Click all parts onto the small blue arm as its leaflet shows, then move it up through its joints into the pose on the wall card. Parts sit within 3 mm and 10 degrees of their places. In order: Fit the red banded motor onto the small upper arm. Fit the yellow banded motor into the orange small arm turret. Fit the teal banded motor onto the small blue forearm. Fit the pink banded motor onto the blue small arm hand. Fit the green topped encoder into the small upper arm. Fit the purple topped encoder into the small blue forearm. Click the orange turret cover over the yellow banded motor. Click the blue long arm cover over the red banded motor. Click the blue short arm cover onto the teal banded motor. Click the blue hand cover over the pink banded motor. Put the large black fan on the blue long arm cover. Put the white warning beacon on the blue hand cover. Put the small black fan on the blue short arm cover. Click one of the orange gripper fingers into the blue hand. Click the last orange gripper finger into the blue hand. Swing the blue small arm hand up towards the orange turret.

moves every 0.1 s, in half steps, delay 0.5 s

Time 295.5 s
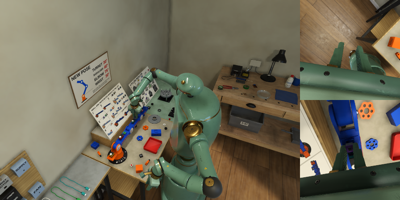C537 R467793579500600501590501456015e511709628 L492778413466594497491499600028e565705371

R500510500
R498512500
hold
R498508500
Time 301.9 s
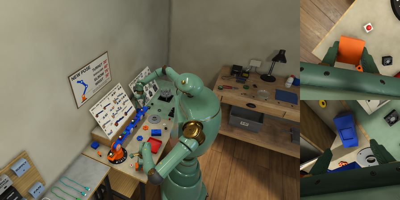C537 R477805635500598478578514561086e538711644 L473815474474597497490500599047e504741408

L416434542498448500500
L403464551498446502500
L397488554498448502500
L399504551498452504500
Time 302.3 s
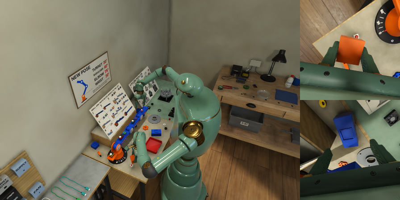C537 R477805635500598478578514561086e538711644 L464794479479597491458499591047e494730415

L407512549499456508500
L430514538497466508500
L453510525497476506500
L475504511500488504500
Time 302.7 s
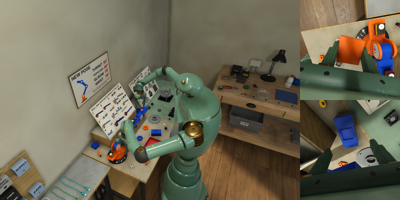C537 R477805635500598478578514561086e538711644 L444785489486597482426502568047e485722436

hold
L498502498500500502500
hold
hold
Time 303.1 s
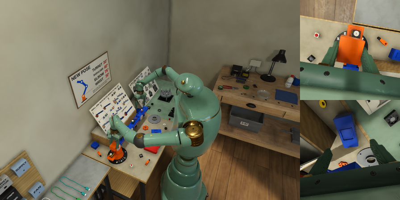C537 R477805635500598478578514561086e538711644 L429788498489597477411501545047e485723459

L497512490
L492524481
L487532475500500498500
L488532479
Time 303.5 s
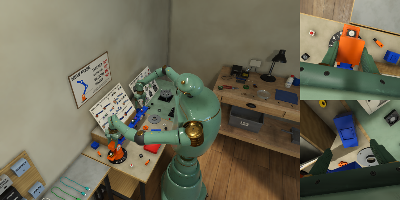C537 R477805635500598478578514561086e538711644 L427789498488597477410500544047e485724461

L492526487
L497520492
L497522494
L498526498
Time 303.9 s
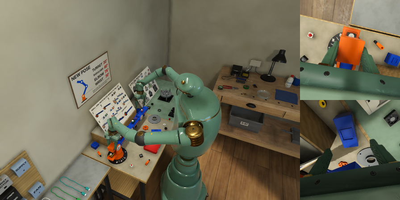C537 R477805635500598478578514561086e538711644 L426793495489597477410501544047e485726462

L500528502
L500526500
L500520500
L502516500
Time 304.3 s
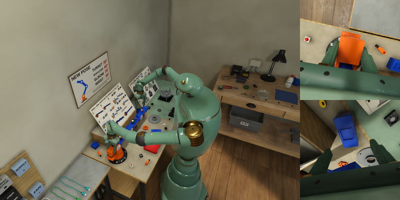C537 R477805635500598478578514561086e538711644 L424799493490597477410501544047e487729464

L500510500
L500508500
L500506500
L500506502
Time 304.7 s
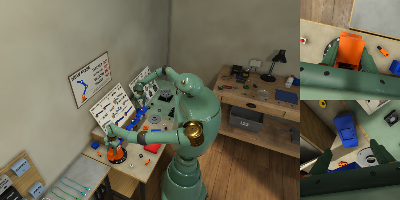C537 R477805635500598478578514561086e538711644 L424805493490597477410501544047e488731468

L502508502
L502510502
L502510504
hold
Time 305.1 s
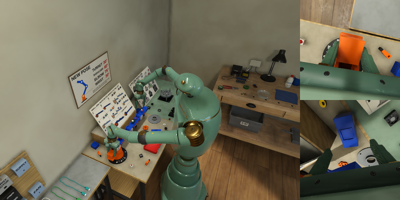C537 R477805635500598478578514561086e538711644 L424807493489597476410501544047e489732469

L502508504
L502506504
L502504504
hold
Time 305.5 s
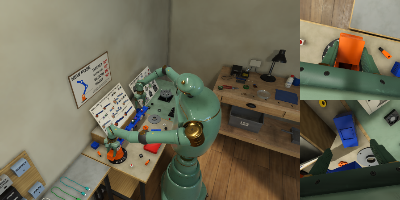C537 R477804635500598478578514561086e538711644 L424807492490597477410501544047e489732470

hold
R493520507 L502504504500500500516
R487542513498502500500
R487552513
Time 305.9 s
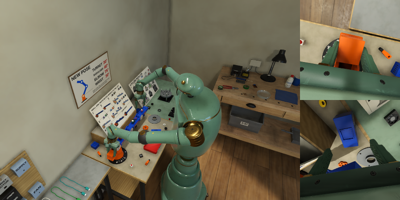C537 R477805635500598478578514561086e538711644 L424807492490597477410501544047e489732470

R491550509500502500500 L500496500
R496540500 L502480498
R497530494 L504464496
R499528494 L507458491
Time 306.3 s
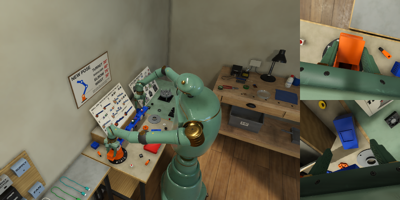C537 R476809636500597477578514561086e535714643 L424808493490597477410501544063e489733470

R501528494 L514458480500498500500
R501528494 L530458458500490500500e484476407
R501524492 L547458434502482498500e489470384
R501514494 L563462415504472498500
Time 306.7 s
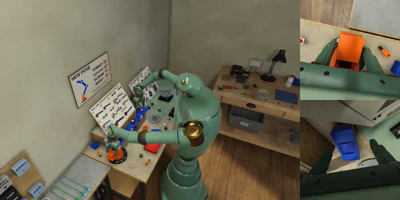C537 R474818637500597477579514560086e530719640 L424804493489597477410501544063e488731466

L572464405504464498500
L576466401502460496500
L575468399502458496500
L573468399500458496500
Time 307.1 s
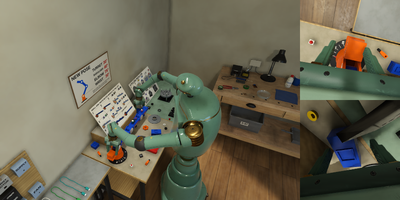C537 R474825635500597477579514560086e527722638 L430794485490597476407500538063e485726446

L574466401500458496500
L576468401500458496500
L574468401498458496500
L570468406498460496500
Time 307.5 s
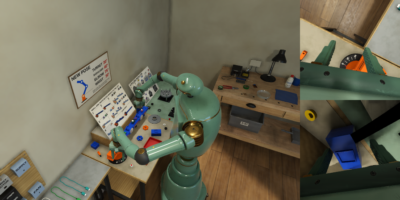C537 R474825635500597477579514560086e527723638 L445787464496597477401499511063e489720420

L565470414498464496500
L551478434498472496500
L535484454498480498500
L517492476498488498500
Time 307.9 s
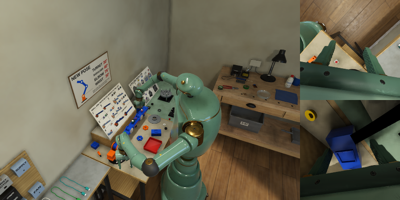C537 R474825635500597477579514560086e527723638 L460779443504597477402500481063e501713399

hold
hold
hold
R500498500500500500460
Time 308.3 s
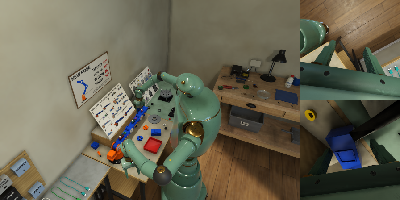C537 R474825635500597477579514560086e527723638 L471774428510597477408500461063e513708388

R500498500500500500460
R500500500500500500460
R502500500500500500460 L502500500
R502500500500500500490
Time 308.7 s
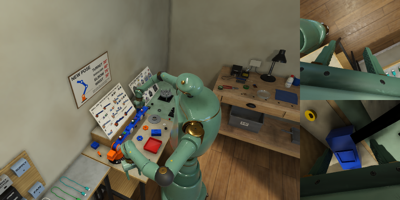C537 R474825635500597478579514560086e527723638 L472774427511597477409500459063e513708387

R502500500500500500490
R500498500500500500490
R500482500
R500460500
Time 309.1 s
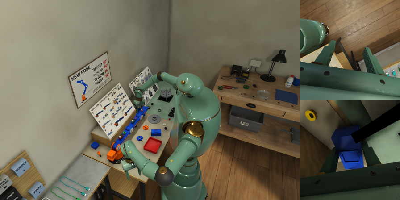C537 R474825635500597478579514560051e527723638 L472774427511597477409500459063e513708387

R502442502
R502428500500504498500
R500408500500514498500
R500388500500524496500
R500376496501530494500
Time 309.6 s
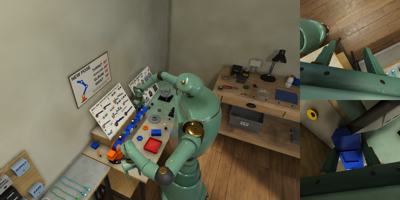C537 R474821635499598478579514560051e529720639 L472774427511597477409500459063e513708387

R498374486501530492490
R491382459499532494490e519468508
R484402429499532494490
R479436402499532494500
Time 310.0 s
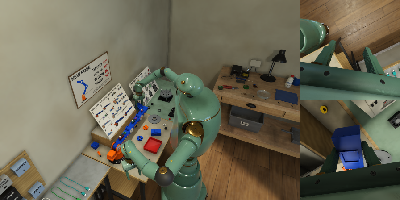C537 R474802635498598478584513552049e537711644 L472774427511597477409501459063e513708387

R473468384499530494500
R470486377499530494500
R470496375500532496500 L500498500
R470500373498532498500e426484464
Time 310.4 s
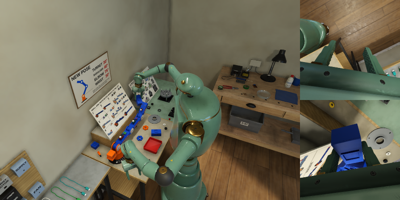C537 R472777627497598480595509531049e543704646 L472774427511597477409500459063e513708387

R470500373498532498500e425484456
R470502375500532496500
R470506375500530496500
R470512375498530498500
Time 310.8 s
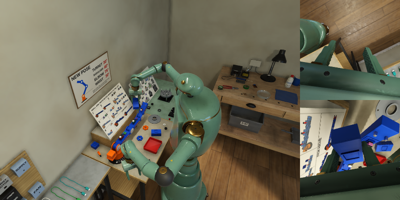C537 R465773602496598482600505508049e531702641 L472774427511597477409500459063e513708387

R470516375498532498500
R473522380498530498500
R474526390498528498500
R480522414498522500500
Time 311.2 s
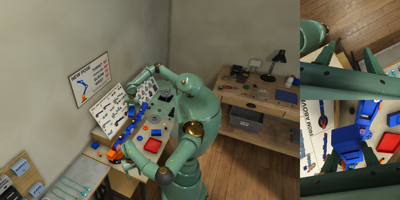C537 R459774575495599484599502484049e513700630 L472774427511597477409500459063e513708387

R487514439498516500500
R492508469
R499502490
hold
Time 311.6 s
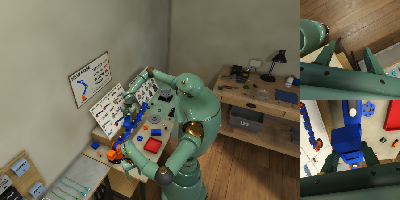C537 R452779550493599484593500462049e498703613 L472774427511597477409500459063e513708387

hold
R503486492
R508476481
R516480466498502500500
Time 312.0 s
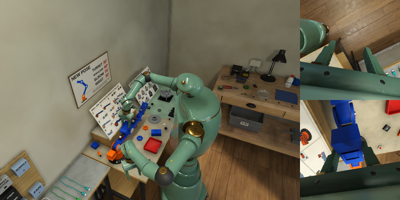C537 R450781542492598484590500456049e494705607 L472774427511597477409500459063e513708387

R519494456
R516510462498500500500
R511516475498500502500
R507512489
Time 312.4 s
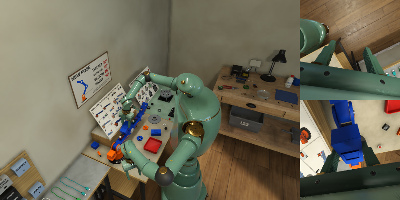C537 R451778540492598484590500456049e494704606 L472774427511597477409500459063e513708387

R504504498498500500500
hold
hold
R484500502500502500500
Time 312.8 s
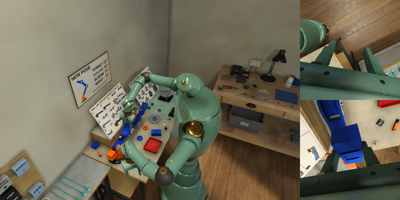C537 R454779532491598483589500455049e492705602 L472774427511597477409501459063e513708387

R468502502500504500500
R460504500498506500500
R462506500
R472508501
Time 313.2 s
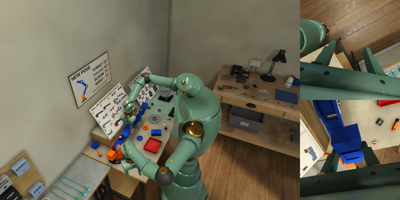C537 R454780532491598482589500455049e492705603 L472774427511597477409500459063e513708387

R486514502500502500500
R496524502
R500530504
R502530504
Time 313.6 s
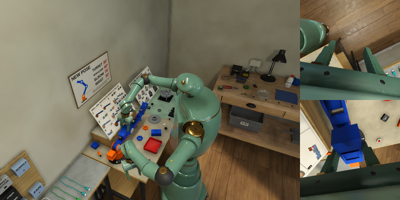C537 R446781532491598482588499452049e491707599 L472774427511597477409500459063e513708387

R502528504
R502522504
R502524504
R502526502
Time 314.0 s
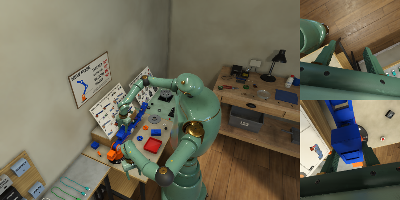C537 R444785532491598481588499452049e490710598 L472774427511597477409500459063e513708387

R500526500
R502522502
R505512506
R503514506504502500500
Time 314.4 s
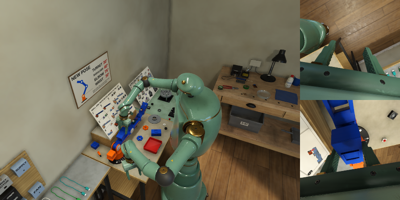C537 R444788532489597479588499452049e491712599 L472774427511597477409500459063e513708387

R503516506
R503516506
hold
R502510504
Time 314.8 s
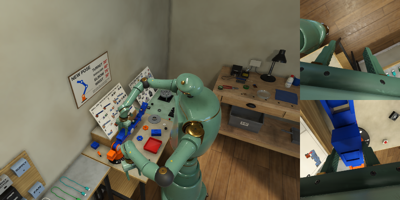C537 R444791532490597480588499452049e490714598 L472774427511597477409500459063e513708387

R502506504
hold
hold
hold
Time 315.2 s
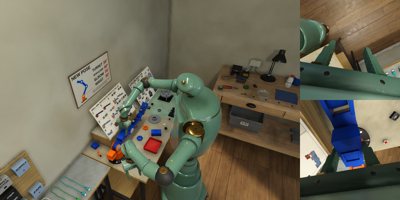C537 R444792532489597479588499452049e491714598 L472774427511597477409500459063e513708387

R500500502
R500494502
R500494504
hold
hold
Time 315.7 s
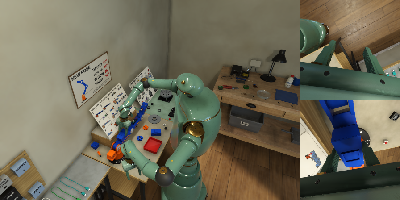C537 R444792532490597480588500452049e490714598 L472774427511597477409500459063e513708387

R502500504
R502504502
R500508502
R500512502
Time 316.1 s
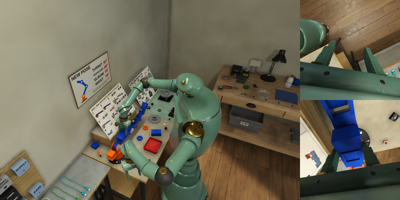C537 R444791532491598481588499452049e490713597 L472774427511597477409501459063e513708387

R500516502
R500516504
hold
R500512504
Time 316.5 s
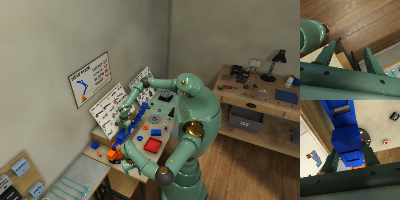C537 R444791532490598481588500452049e490714597 L472774427511597477409500459063e513708387

R500506502
hold
hold
hold
